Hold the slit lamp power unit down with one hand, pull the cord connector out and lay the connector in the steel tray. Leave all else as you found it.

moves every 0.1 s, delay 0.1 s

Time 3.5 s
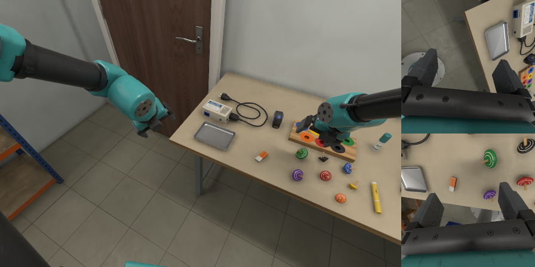C547 R595634367486591540589530464094 L464622369509589545583468546094

hold
R498501503501498499500 L502501504502502500500
R495502507502496498500 L506502510505505501500
R489504513503493496500 L513504519508509502500
R484505520505489494500 L519505527512514502460
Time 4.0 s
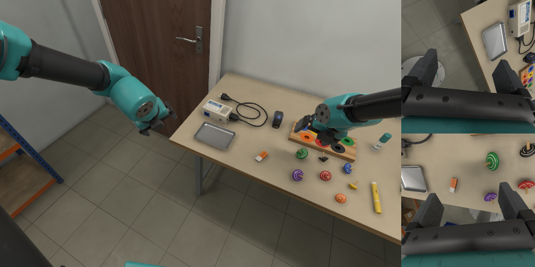C547 R594635370486590541591528469094 L466623372511586549585466540094

R480508526507486493500 L522507533514518502460
R477509530509484494500 L524508536515520501460
R473509533510482495500 L527509538515521500460
R472509534510481496500 L527509538514522500460
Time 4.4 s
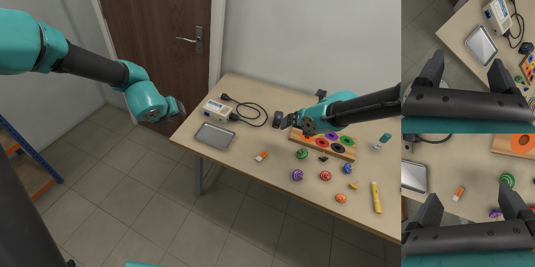C547 R584638381484587547597522492094 L476626386525575561593463508070

R473510533509482498500 L527509538513522500460
R473510533509482499500 L527510537511523500460
R473509532509482500462 L527509536510523500460
R472511532508481501500 L527510537509524501462
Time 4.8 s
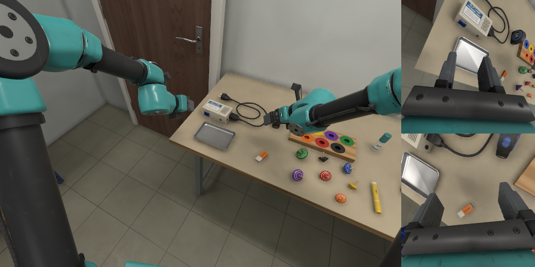C547 R572643395473581553596517522094 L488631402546564562589465470034

R472511532507480501500 L526511536509524503500
R472512533507480501500 L527513537508524504500
R473512532507480501500 L527513535507524505500
R472512531506479500500 L526515535506524506500
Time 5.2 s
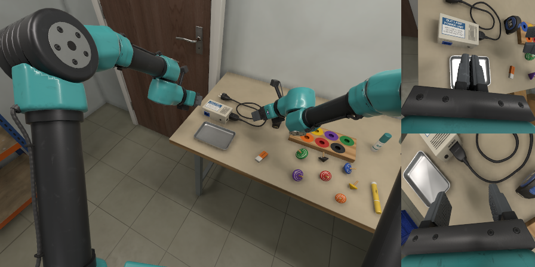C547 R559648409458575550585515550060 L500636418564560548573474436000

R473514531506479498500 L525517535506523508500
R474514529505480497500 L524518534506522511500
R476514527505481496500 L523518534505521513500
R480514523504483495500 L521518531504518514500
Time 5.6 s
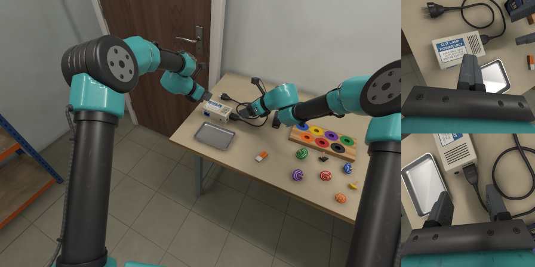C547 R547654421446574541566507575056 L511644433569566529548489413000

R485511518503487496500 L517516525504513512500
R489508513502491497500 L513512518503509509500
R493504508501495498500 L506507511502505506500
L502503505
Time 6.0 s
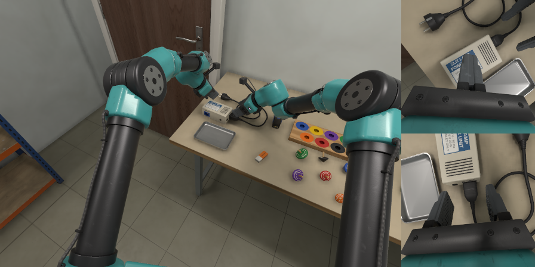C547 R541659428444576534552501585056 L517650443562576520532499405000

L501500501
hold
hold
R500505500 L503507499
R499511500500501499500 L506514499
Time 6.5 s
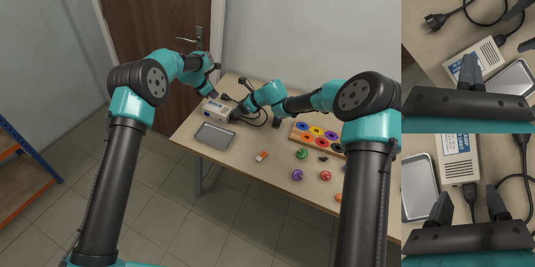C547 R541659428444576533552501586056 L517650444561577520531500405000

R498518501500502499500 L505519499
R497522501500502500490 L503518499
R497522501 L501514500
R498519502 L500507500
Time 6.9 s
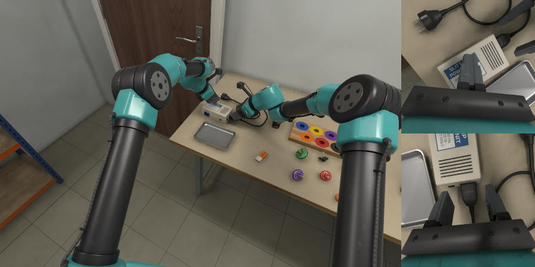C547 R540666428445576534554500584050 L519657443561576520531500405000

R498513502 L499504500
R499510501 L500504500
R499507501 L500505500
R499507501501501500460 L500506500
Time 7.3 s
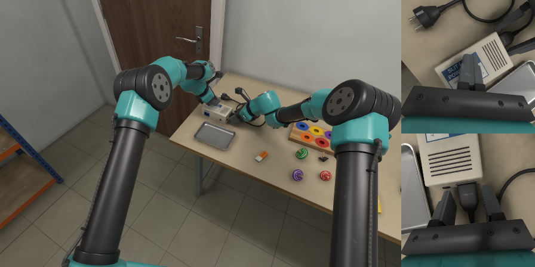C547 R539672429445576534554500584046 L519660443561576520531500405000

R499504501500501500460 L500510500
R499501500500500500460 L500515500
R500500500 L500516500
hold
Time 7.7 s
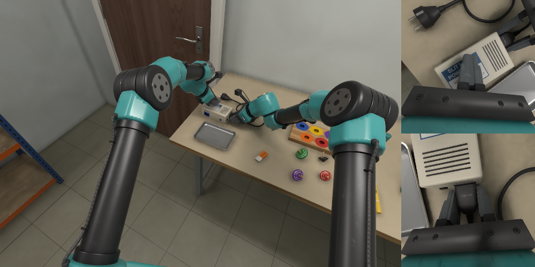C547 R539674430446576535555500584029 L519660443562576521531500405000

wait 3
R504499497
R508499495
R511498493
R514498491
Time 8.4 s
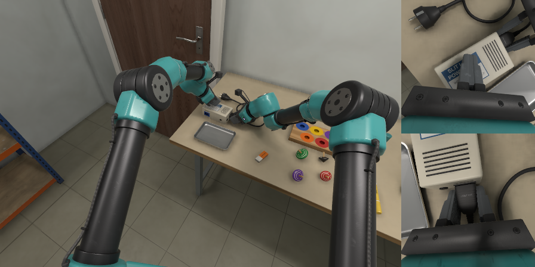C547 R540674429446576536555500584029 L520660443562576520531500405000

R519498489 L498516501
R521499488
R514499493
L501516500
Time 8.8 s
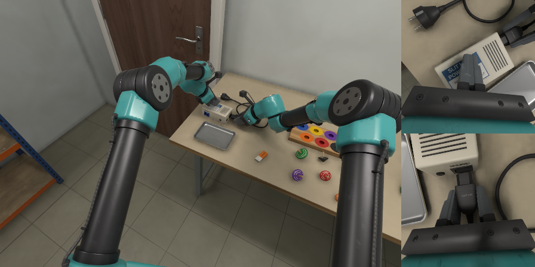C547 R545674426445576536555500584029 L519660443562576520531500405000

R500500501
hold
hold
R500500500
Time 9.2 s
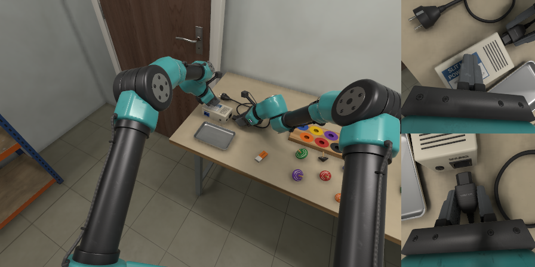C547 R546674426445576535554500584031 L519660443562576521532500405000

L500516501
R500498500 L500513501
R499491498 L500504501
R495484492499500499500 L497492500
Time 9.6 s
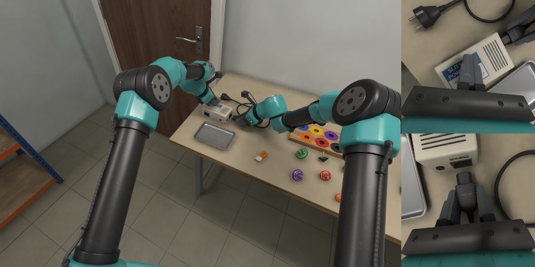C547 R546673425445576535554500584029 L519660443562576520531500405000

R489480481498499498500 L491473499
R481481472498498496500 L481460498501500500540
R472487466497498495500 L469462496500500500540
R463494466496497495500 L459469496500500500540
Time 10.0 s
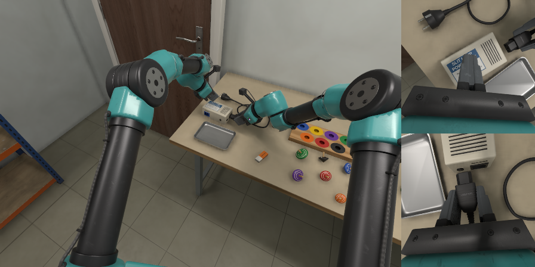C547 R541665418447578533553500585029 L515650443561576520531500405000

R459501471497497495500 L457476495500501500540
R456507477497498495500 L460482495500501500540
R460514485497498496500 L470489496500500500540
R468519492498498497500 L482494498500500500540
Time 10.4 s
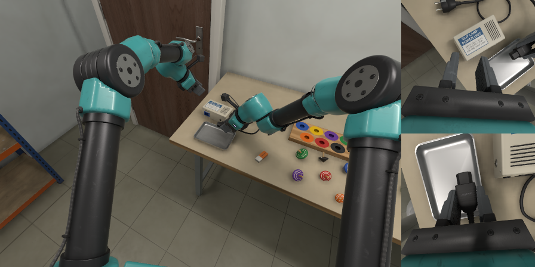C547 R524665405453584528550500586029 L498639441562576520531500405036

R481518497 L492498499500500501540
R491514500 L498500500499500501540
R497509500
R499505500 L500501500500500500500
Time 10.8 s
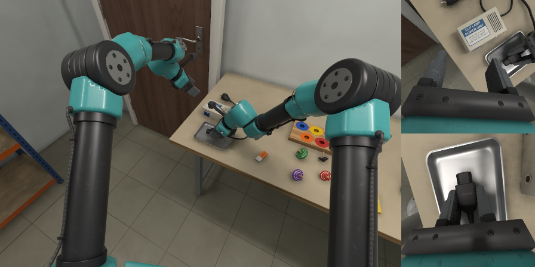C547 R515673403454585525549500587029 L493638440561577520531500405072

hold
hold
hold
R500502500
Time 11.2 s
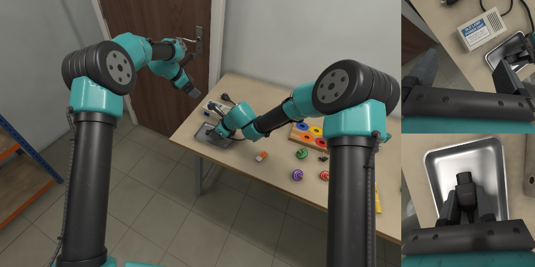C547 R514674403454585525549500587029 L493638440561577520531500405094

R500503500500500500515
hold
hold
hold
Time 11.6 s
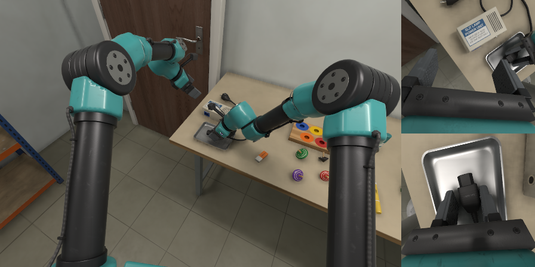C547 R515674403454585526549500587043 L493638440561577520531500405094

R499502500500500500507
R499496500
R500487499501500502510
R505474498502500503500
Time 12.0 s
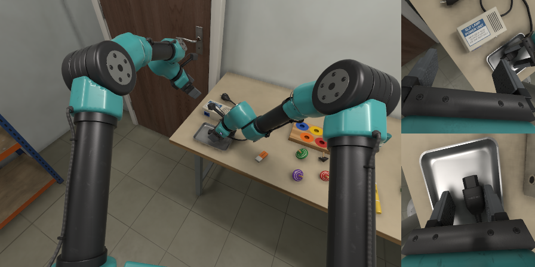C547 R514673403454585525549500587050 L493638440561577520531500405094

R510466495502500504535
R516461491503500505500
R520461488503500505500
R523466487503500505500
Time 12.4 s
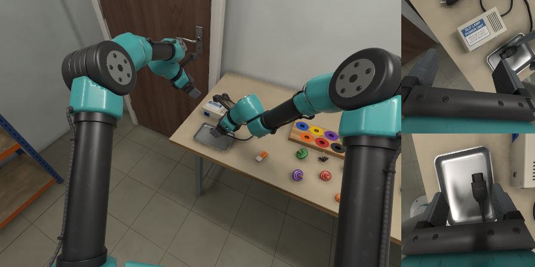C547 R519660401449581528549500587078 L493638440561577520531500405094

R523473487502500504500
R518481489501500503500
R512488493501500502500
R506494497
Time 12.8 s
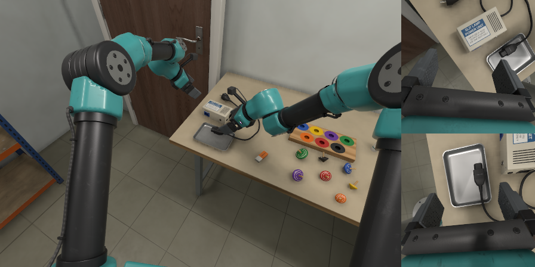C547 R528647396444577531549500587094 L493638440561577520531500405094

hold
hold
hold
hold
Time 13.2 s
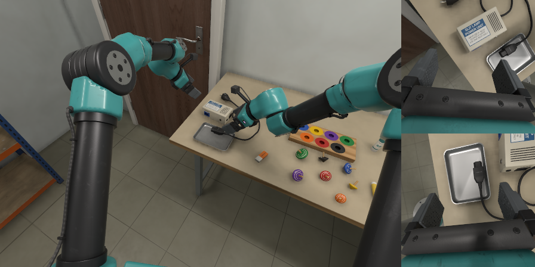C547 R529646395444576532549500587094 L493638440561577520531500405094

hold
hold
hold
hold
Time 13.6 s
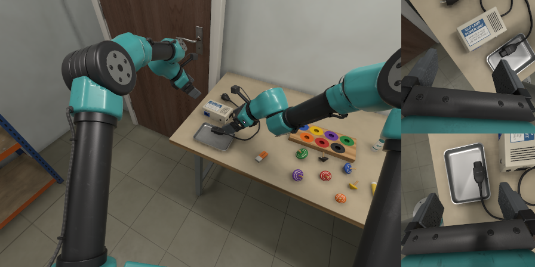C547 R529646395444576532549500587094 L493638440561577520531500405094

hold
hold
hold
hold
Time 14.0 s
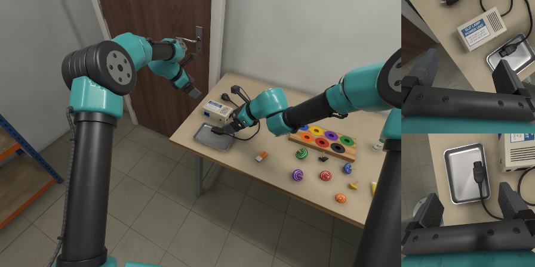C547 R529646395444576532549500587094 L493638440561577520531500405094

done
